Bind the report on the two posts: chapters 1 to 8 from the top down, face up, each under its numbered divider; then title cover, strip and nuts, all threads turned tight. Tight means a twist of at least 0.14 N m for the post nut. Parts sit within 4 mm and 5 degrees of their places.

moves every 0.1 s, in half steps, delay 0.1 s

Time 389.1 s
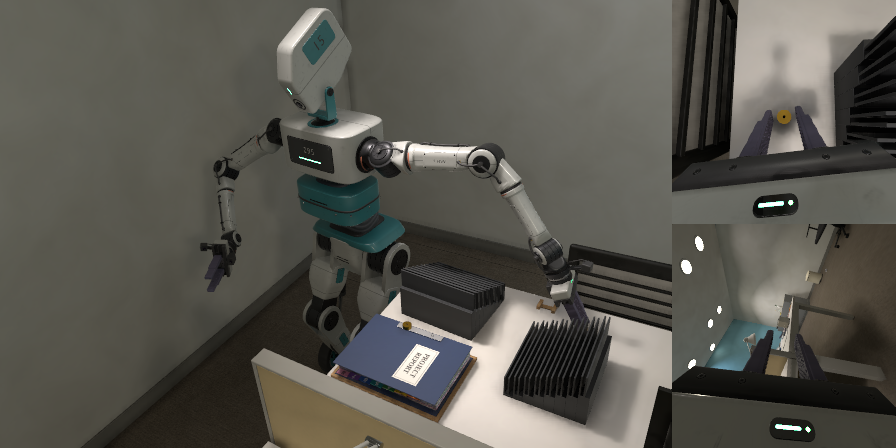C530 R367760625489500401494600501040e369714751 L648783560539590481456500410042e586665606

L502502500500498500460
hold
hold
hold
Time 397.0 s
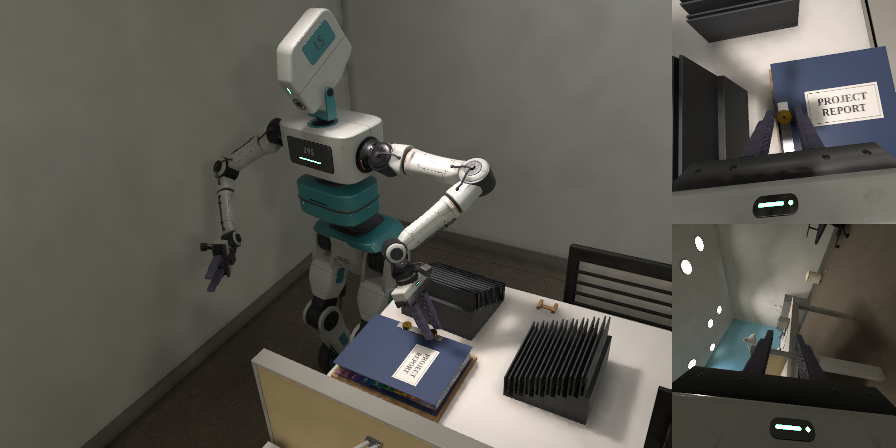C530 R367760625489500401494600501040e369714751 L539768552533592477443500418038e577670595

L495504503516500525500
L496502501518500525500
L498502502518500525500
L497504504516500525500
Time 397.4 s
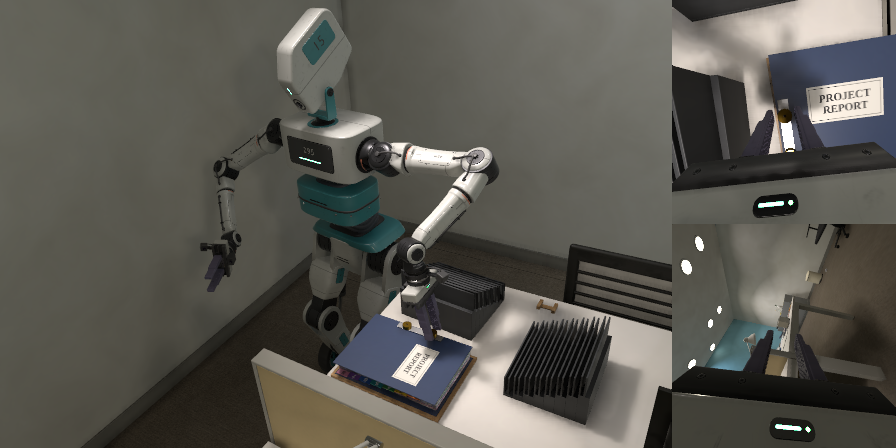C530 R367760625489500401494600501040e369714751 L539769553516598490443501418038e580664598

L497504504514494523500
L498502502508468515500
L498500500503438507500
L500500502500426500500
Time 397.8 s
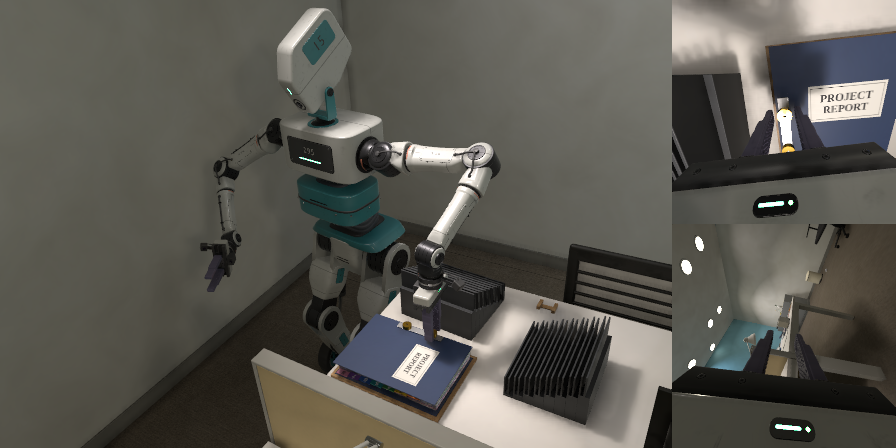C530 R367760625489500401494600501040e369714751 L538770553500600500452500412038e581662600

L500500500500424498500
L500500500500424500500
L500500500500428500483
L500500500500454500500
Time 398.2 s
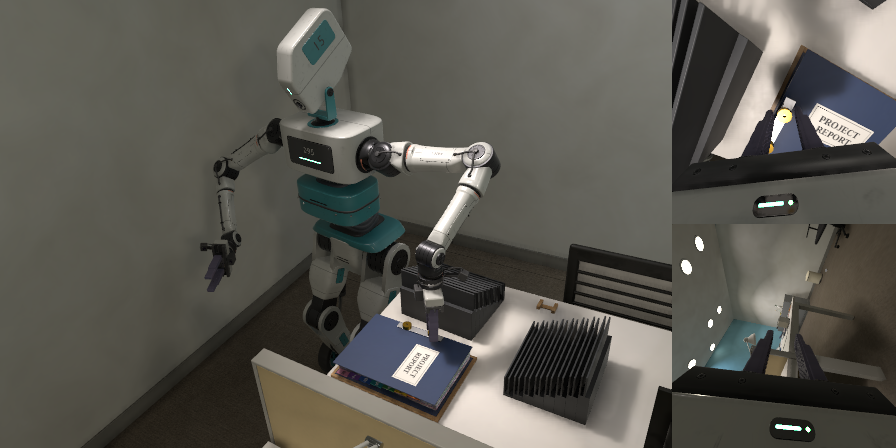C530 R367760625489500401494600501040e369714751 L538770553500600500507500400038e581662600

L500500500500482500500
hold
hold
hold
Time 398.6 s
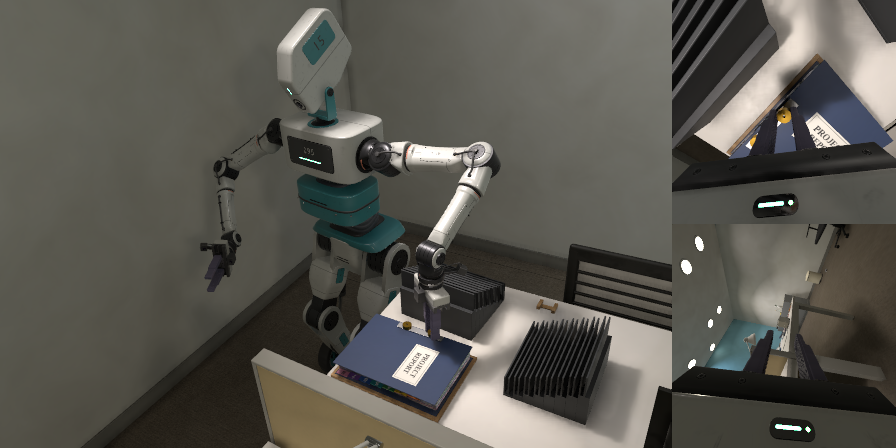C530 R367760625489500401494600501040e369714751 L538770553500600500528500404025e581662600

L500500502500500500495
hold
hold
L500500502500546500500e504508503
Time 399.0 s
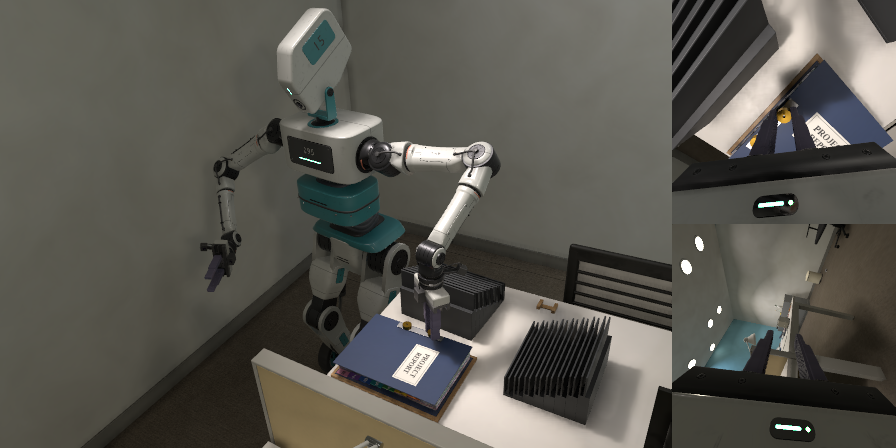C530 R367760625489500401494600501040e369714751 L538770553500600500528500404024e581662600

L500500502500592500500
L500500502500608500500
L500500502500610498500
L500500502500612498500
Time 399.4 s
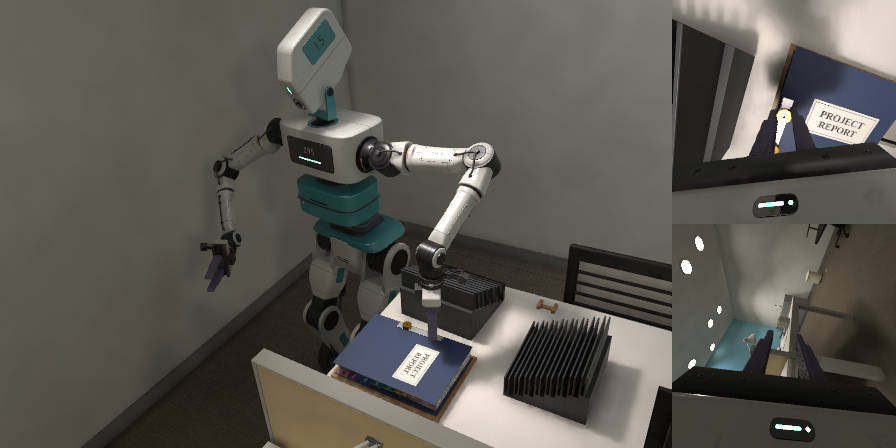C530 R367760625489500401494600501040e369714751 L538770553500600500475500403024e581662601

L500500502500612500500
L500500502502610500500
L499500504502610500500
L499500504500610500500
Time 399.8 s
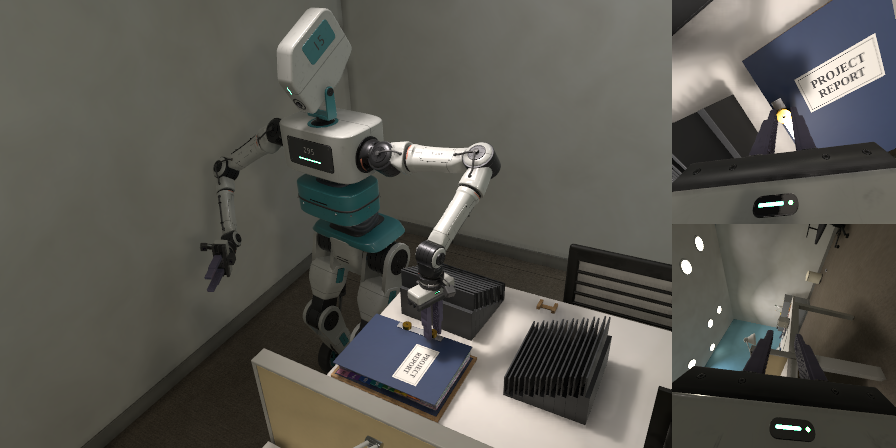C530 R367760625489500401494600501040e369714751 L538770553500600500412500453024e581662600

L499500504500610500500
L499500504502610500500e505506505
L501500504502610500500
L502500502500610498500
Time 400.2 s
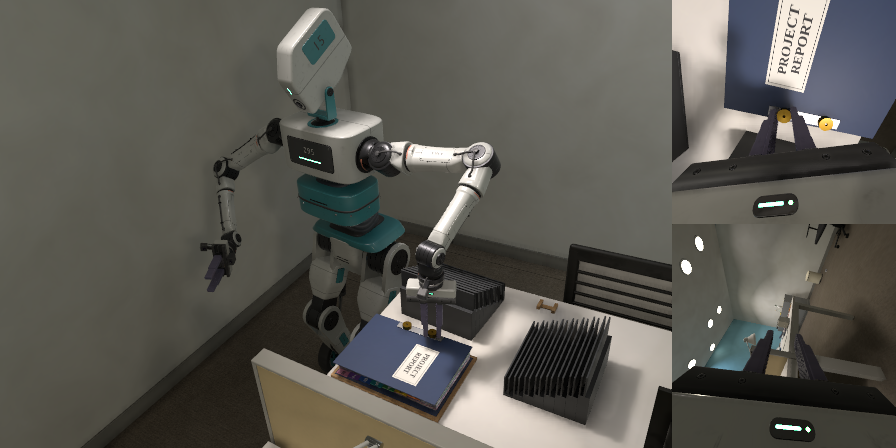C530 R367760625489500401494600501040e369714751 L538770553500600500406500534024e581663601

L502500502500610498500
L502500502500610500500
L502500502500610500500
L502500502500610498500
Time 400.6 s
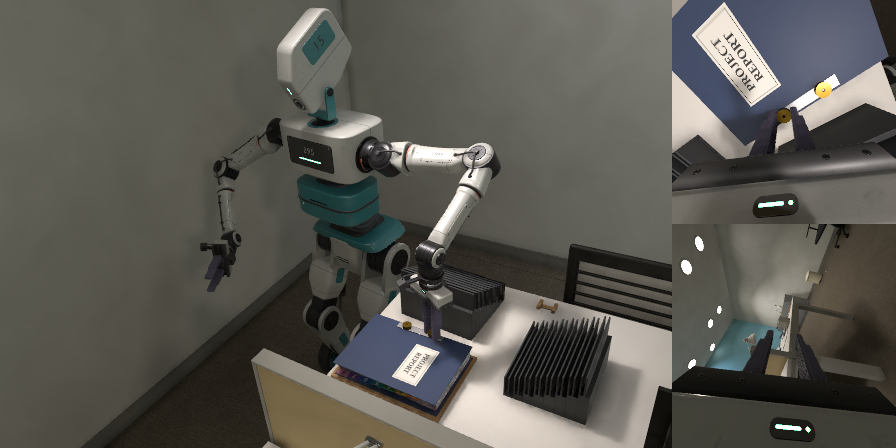C530 R367760625489500401494600501040e369714751 L538770553499600500461500592024e581663601

L502500502500610498500
L502500502500610498500
L502498502500610498500
L502498502500610498500e504508503
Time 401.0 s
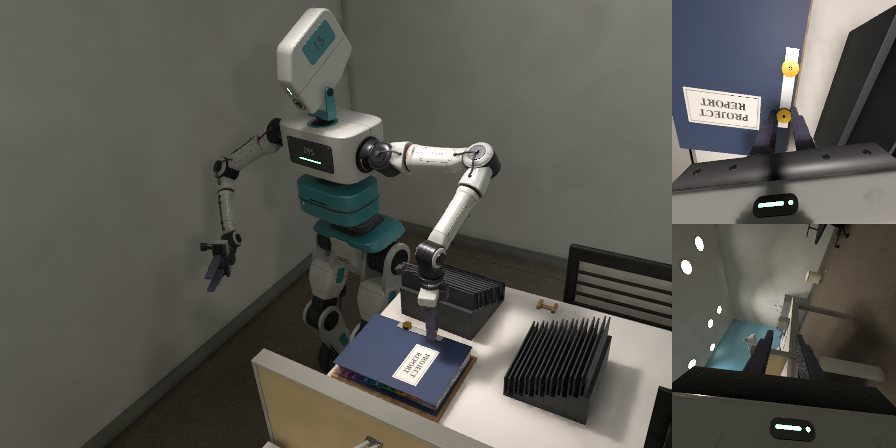C530 R367760625489500401494600501040e369714751 L538770553500600500542500591024e581662600

L502498500500608500500
L502498500500608500500
L502498500500610498500
L500498500500610498500
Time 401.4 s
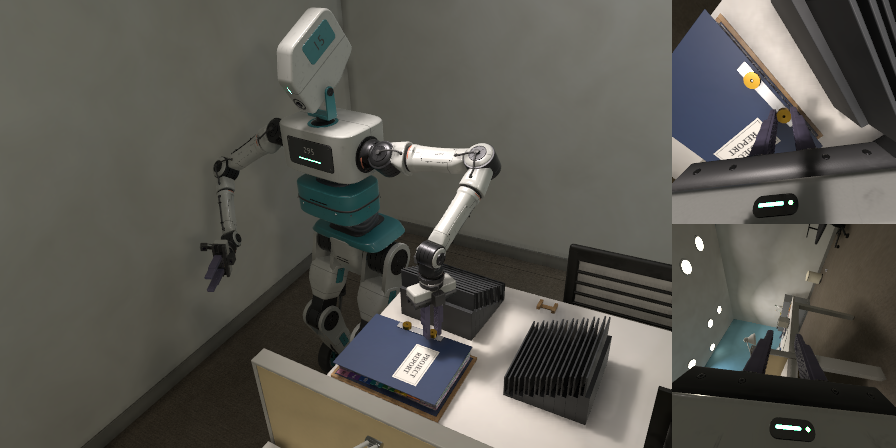C530 R367760625489500401494600501040e369714751 L538770553499600500595501530024e581663601

L500498500500602500511
L500498500500564500500
L500498500500518500500
L500498500500460500500
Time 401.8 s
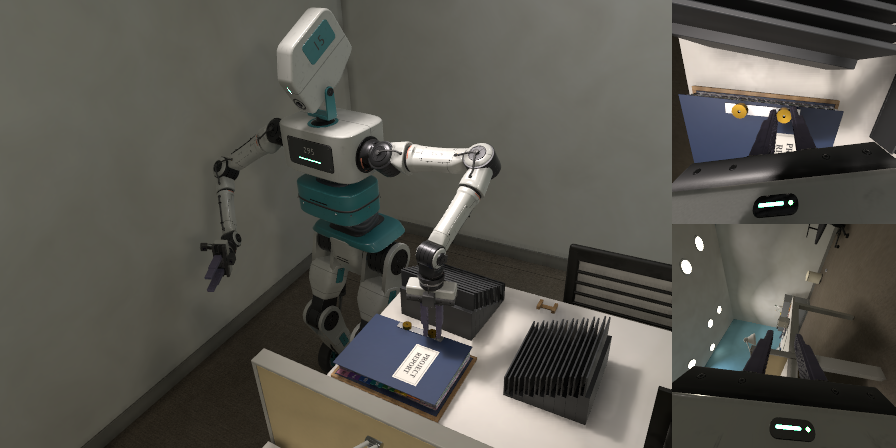C530 R367760625489500401494600501040e369714751 L538770553500600500593501463024e581663601

L500498500500414500500
L500500500500394500500
L500502500500390500500
L500500500500390500500e500504500
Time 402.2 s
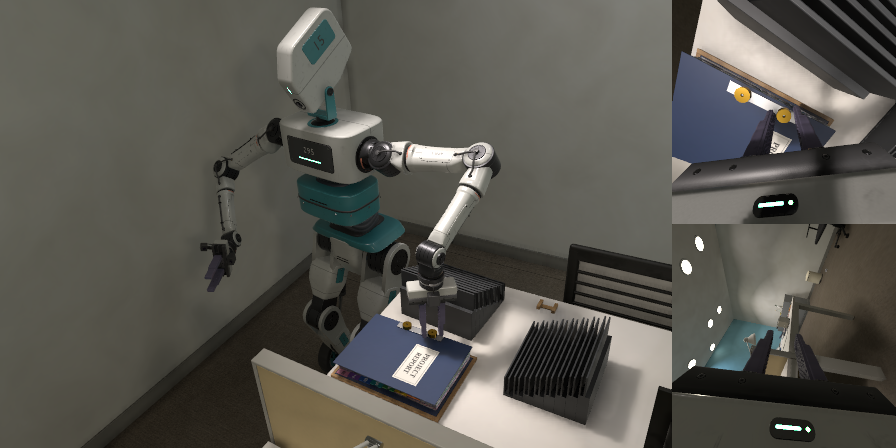C530 R367760625489500401494600501040e369714751 L538770553500600500599500513035e581662601

L500500500500392500500
L500500500500392500500
L500500500500390500500
L500500500500390500500
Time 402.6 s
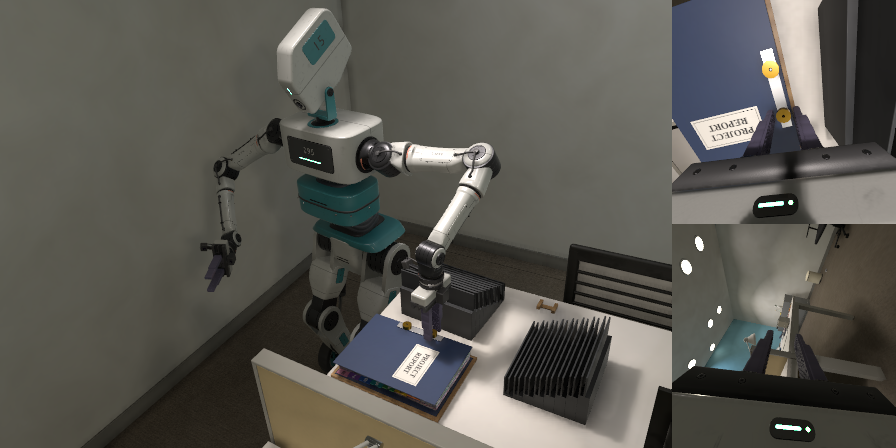C530 R367760625489500401494600501040e369714751 L538770553500600500557500582035e581663600

L500500500500392500500
L500500500500392500500e505504505
L500500500500390500500
L498500500500390500500
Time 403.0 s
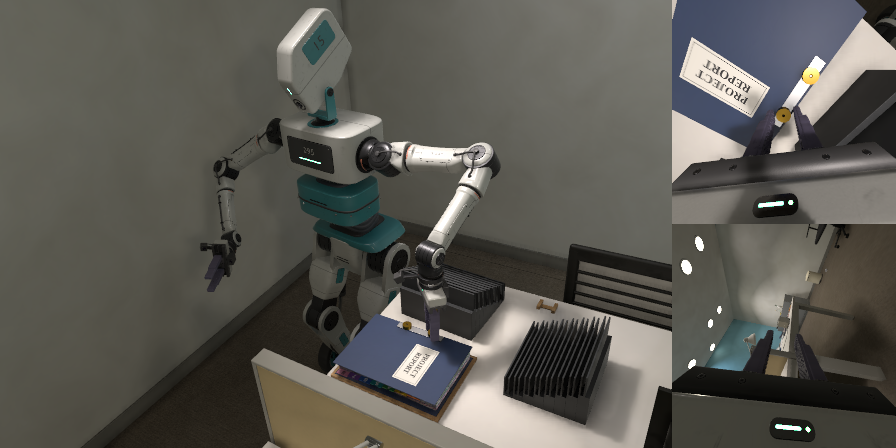C530 R367760625489500401494600501040e369714751 L538770553500600500478500598035e581663601

L500500500500392500500
L500500500500392500500
L500500500500390500500
L500500500498390500500
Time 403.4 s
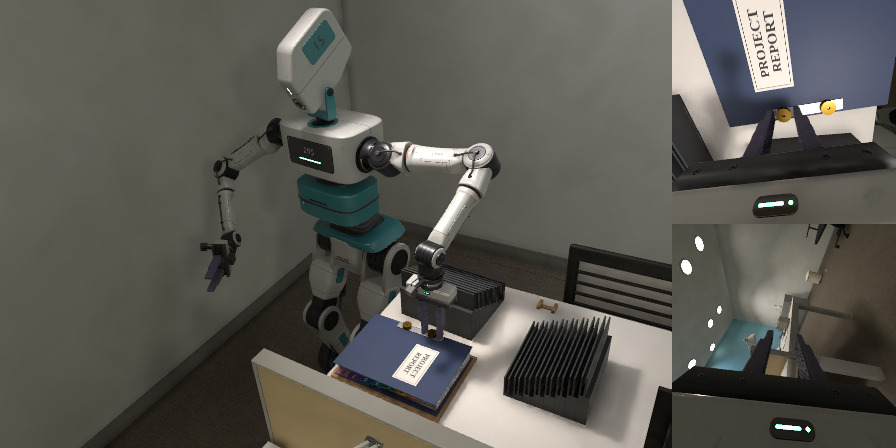C530 R367760625489500401494600501040e369714751 L538770553500600501413500550035e581663600

L500500500498392500500
L500500500500392500500
L500500500500390500500
L500500500500390500500e505504505
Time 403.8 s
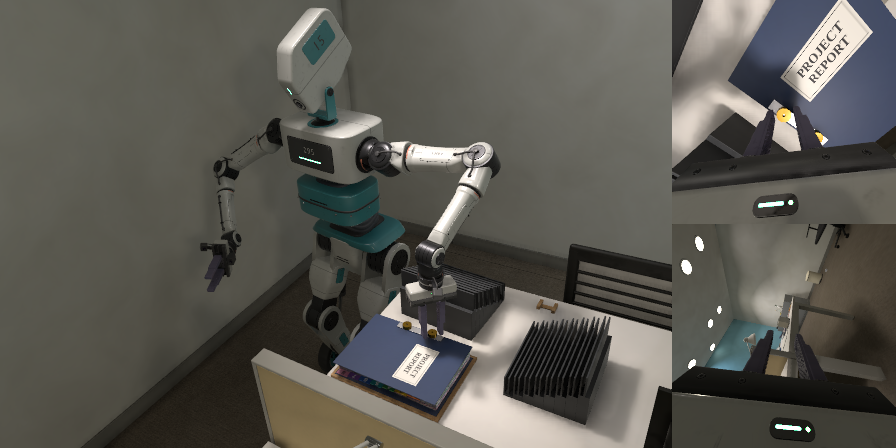C530 R367760625489500401494600501040e369714751 L538770553500600500405500469035e581662600

L500500500500392500500
L500500500500392500500
L500500500500390500500
L500500500500390500500
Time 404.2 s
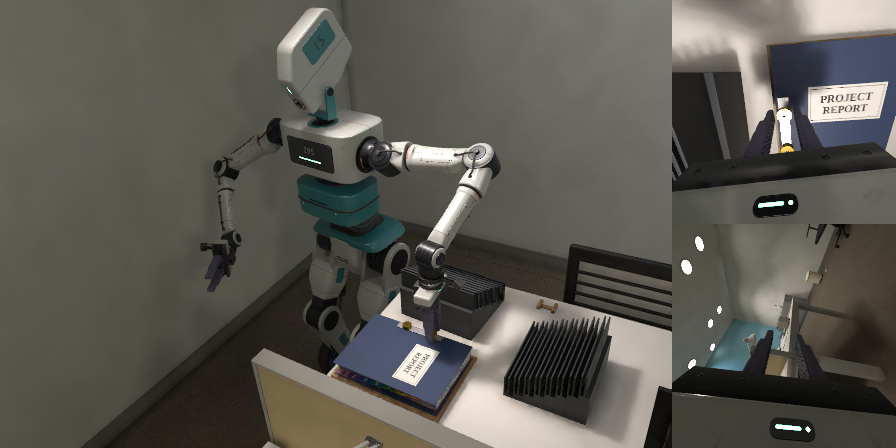C530 R367760625489500401494600501040e369714751 L538770553500600500458500409035e581663600

L500500500500398500486
L500500500500436500500
L500500500500476500500
L500500500500494500500
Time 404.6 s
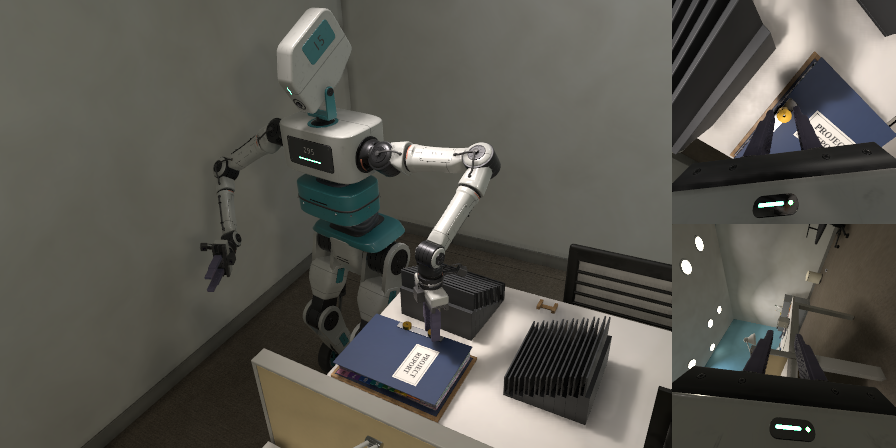C530 R367760625489500401494600501040e369714751 L538770553500600500526500403035e581662600

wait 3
L500500502500500500495
hold
hold
L500500502500548500500
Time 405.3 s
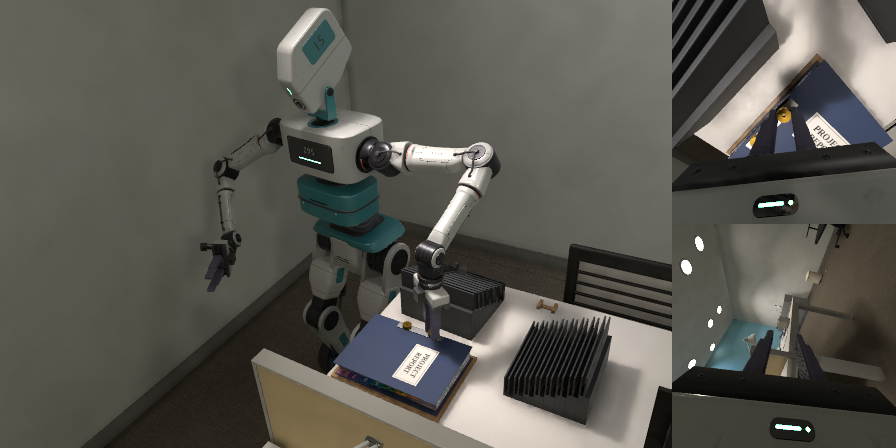C530 R367760625489500401494600501040e369714751 L538770553500600500529500404025e581662600

L500500502500594500500
L500500502502608500500
L500500502502608500500e504508503
L502500502500610500500
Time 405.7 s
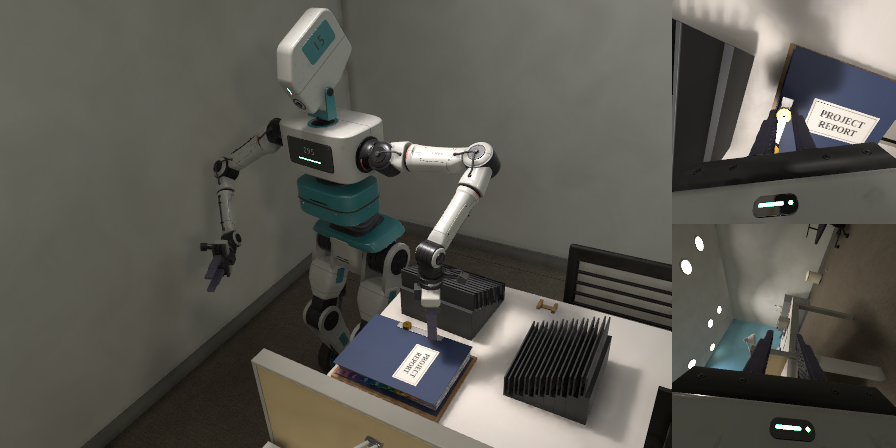C530 R367760625489500401494600501040e369714751 L538770553500600500474500403024e581662600

L502500502500610500500
L502500500500610500500
L500500500500610500500
L500500500500608500500
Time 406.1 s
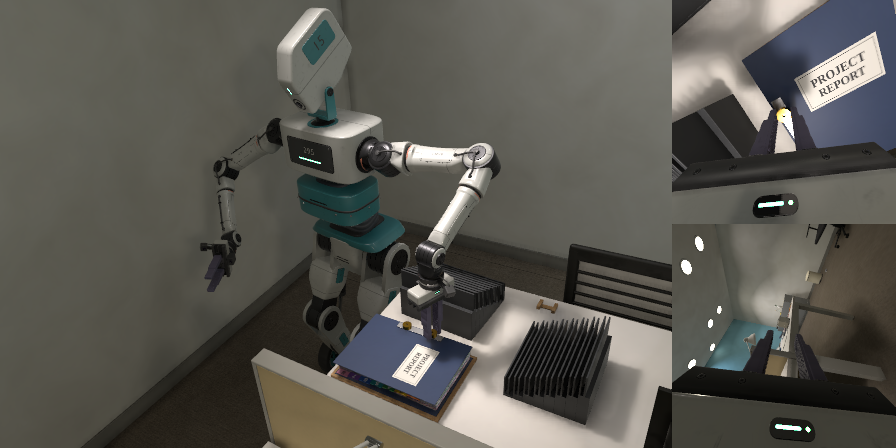C530 R367760625489500401494600501040e369714751 L538770553500600500411500454024e581663601

L500500500500608500500
L500500500500610500500
L500500500500610500500
L500500500500610500500
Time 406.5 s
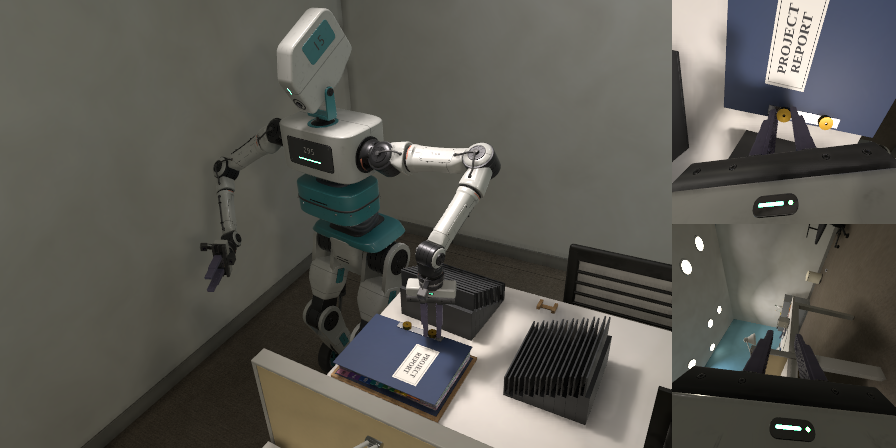C530 R367760625489500401494600501040e369714751 L538770553500600500406500534024e581662600

L500500502500610500500
L500500502500608500500e505504505
L500500502500608500500
L500500502500610500500
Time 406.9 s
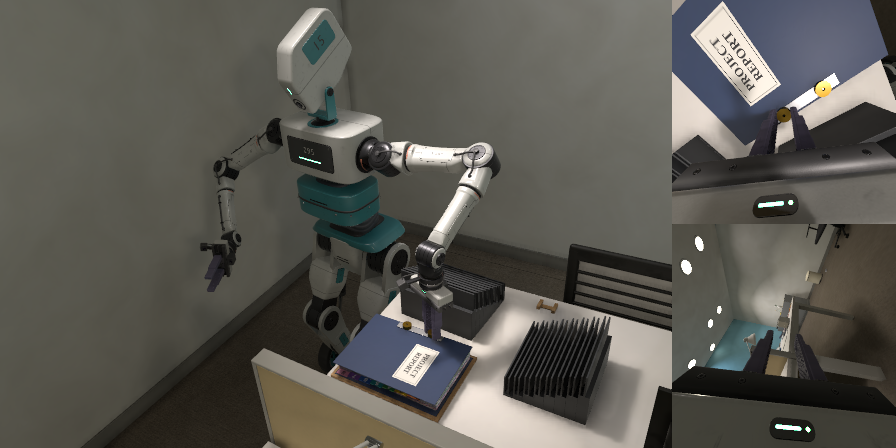C530 R367760625489500401494600501040e369714751 L538770553500600500462500592024e581663600

L500500502500610500500
L500500502500610500500
L500500502500610500500
L500500502500608500500
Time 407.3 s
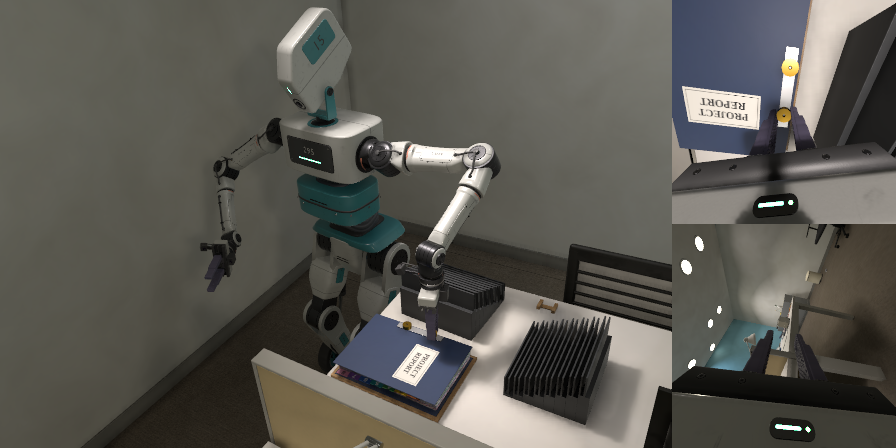C530 R367760625489500401494600501040e369714751 L538770553500600500543500590024e581663600

L500500502500608500500
L500500502500610500500
L500500502500610500500e500506500
L500500502500608500500
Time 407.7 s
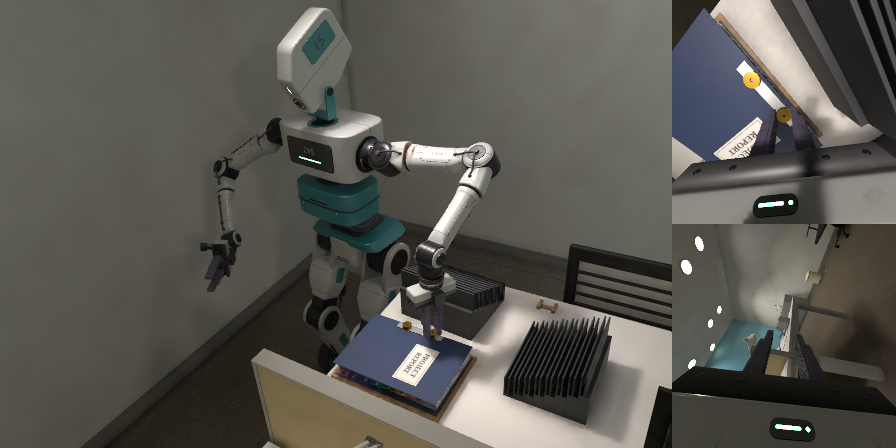C530 R367760625489500401494600501040e369714751 L538770553500600500595500530024e581662600

L500498502500602498510
L500498502500566498500
L500498502500518500500
L500498502500460500500
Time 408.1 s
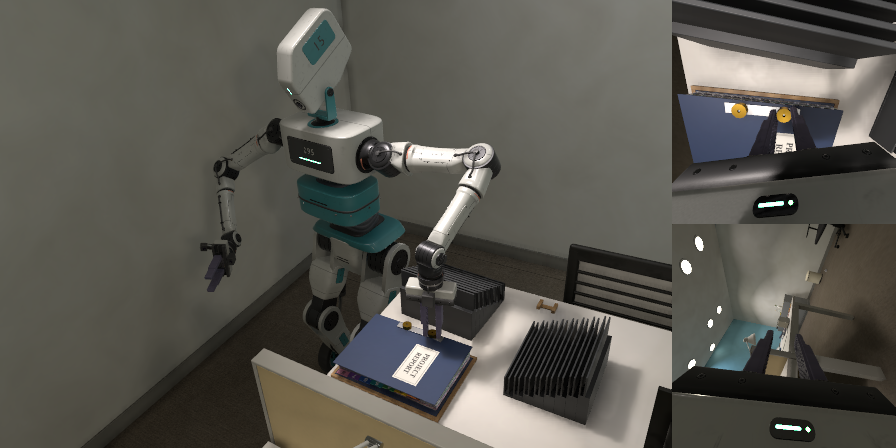C530 R367760625489500401494600501040e369714751 L538770553500600500593500462028e581663600

L502500500500414500500
L500502500500394500500
L500500500500390500500
L500500500500390500500e504506503
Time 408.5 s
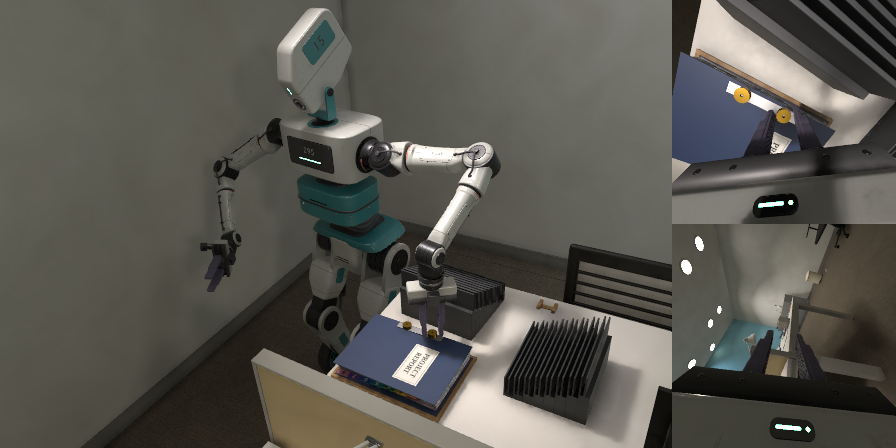C530 R367760625489500401494600501040e369714751 L538770553500600500599500513034e581662600

L500500500500390500500
L498500498500392502500
L500500500500392500500
L500500500500390500500
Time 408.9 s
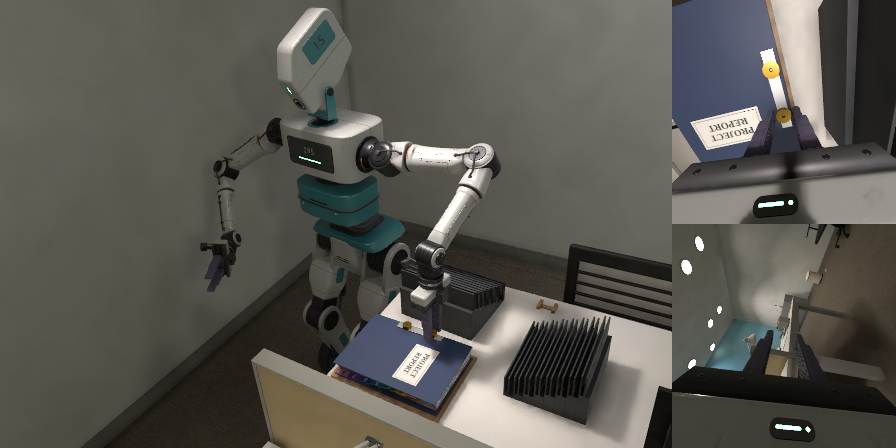C530 R367760625489500401494600501040e369714751 L538770553500600500557500582034e581663601

L500500500500390500500
L500500498500392500500
L500500500500392500500
L500500500500390500500
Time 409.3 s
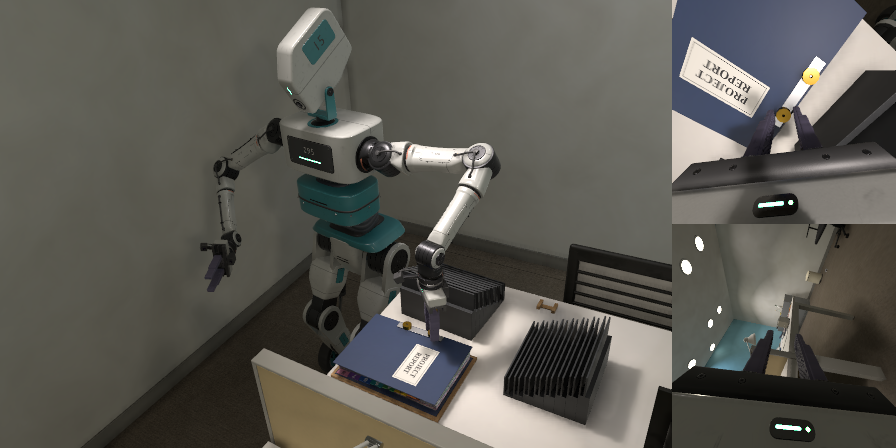C530 R367760625489500401494600501040e369714751 L538770553500600501478500598034e581663600

L500500500498390500500e502502502
L500500500498392500500
L500500500500392500500
L500500500500390500500
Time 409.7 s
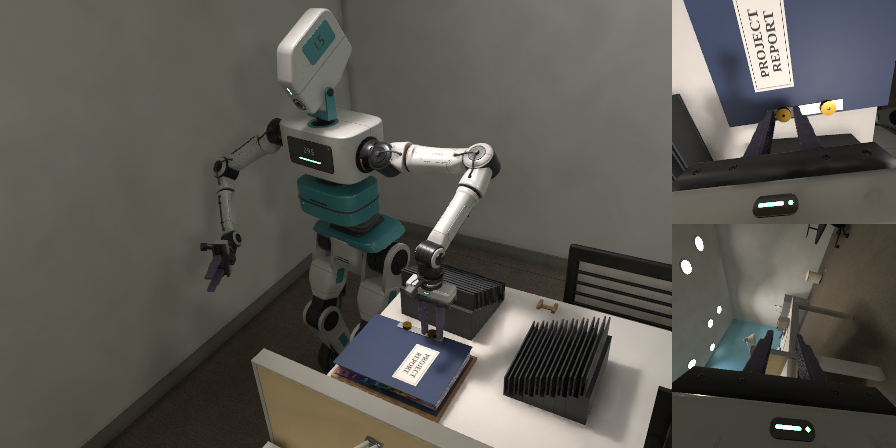C530 R367760625489500401494600501040e369714751 L538770553500600500413500550034e581663600

L500500500500390500500
L500500500500392500500
L500500500500392500500e505502505
L500500500500390500500
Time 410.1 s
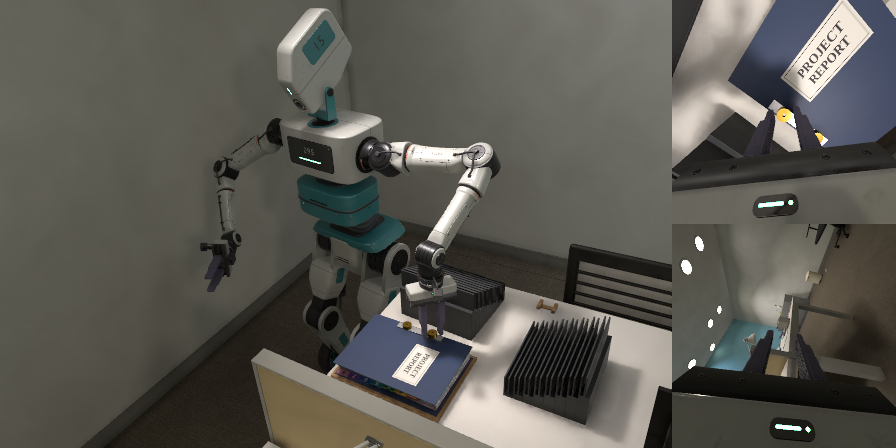C530 R367760625489500401494600501040e369714751 L538770553500600500405500469034e581662600

L500500500500390500500
L500500500500392500500
L500500500500392500500
L500500500500390500500
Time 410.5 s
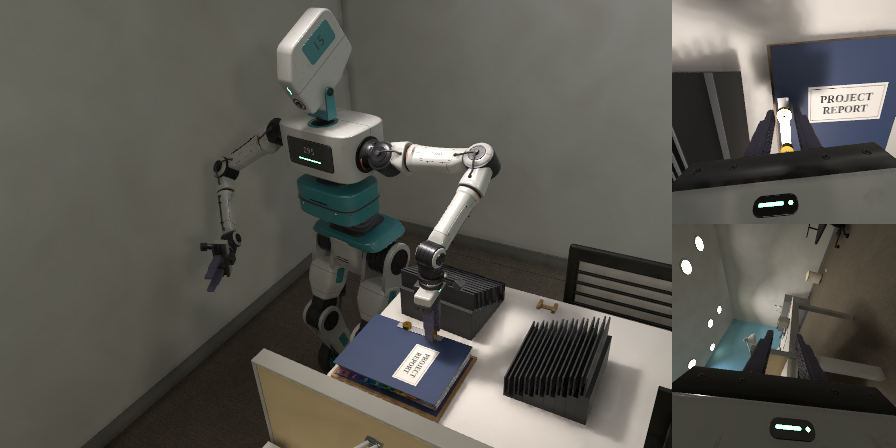C530 R367760625489500401494600501040e369714751 L538770553500600500458500409034e581662600

L500500500500398500487
L500500500500436500500
L500500500500474500500
hold
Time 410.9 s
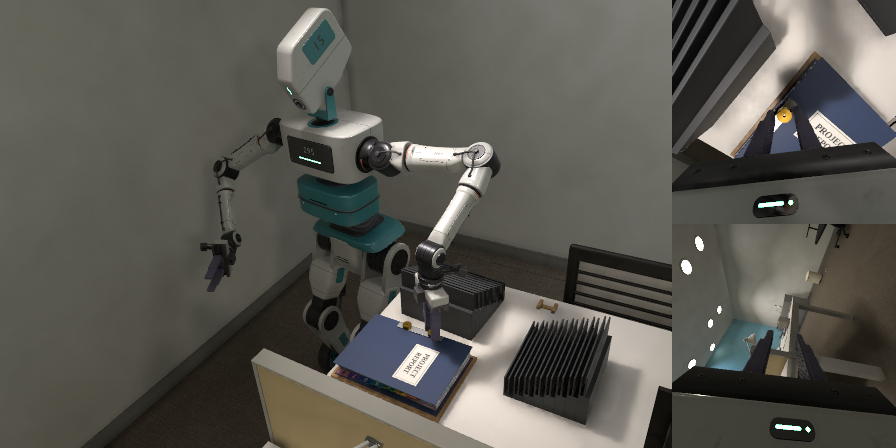C530 R367760625489500401494600501040e369714751 L538770553500600500526500403034e581662600

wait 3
L500500502500500500495
hold
hold
L500500502500546500500
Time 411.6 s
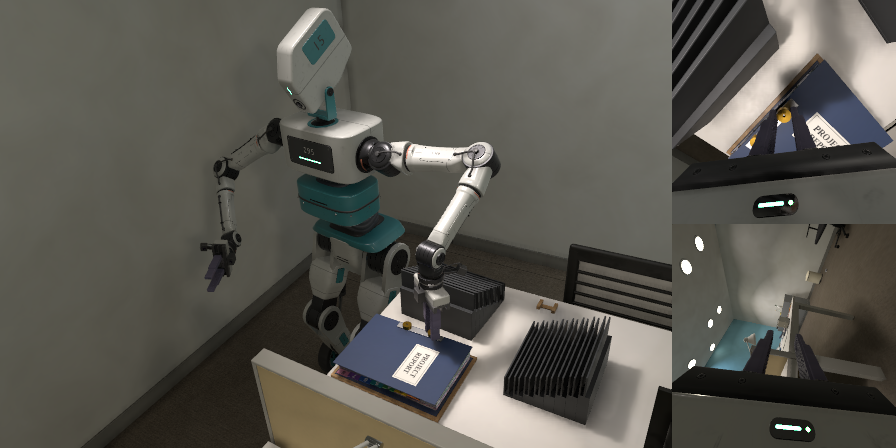C530 R367760625489500401494600501040e369714751 L538770553500600500529500404025e581662600

L500500502500594500500e504506503
L500500502500610500500
L500500502500610500500
L500500502500610500500
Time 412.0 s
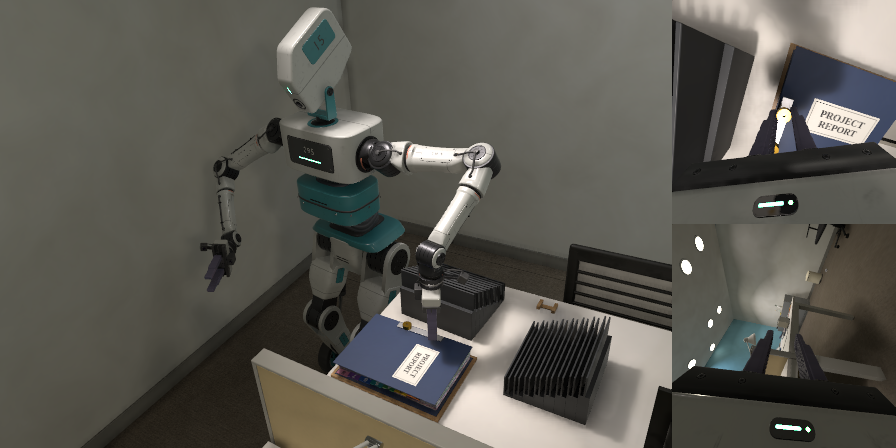C530 R367760625489500401494600501040e369714751 L538770553500600500474500403025e581663601

L500500502500610500500
L500500500500608498500
L502500500500608498500
L500500500500610500500
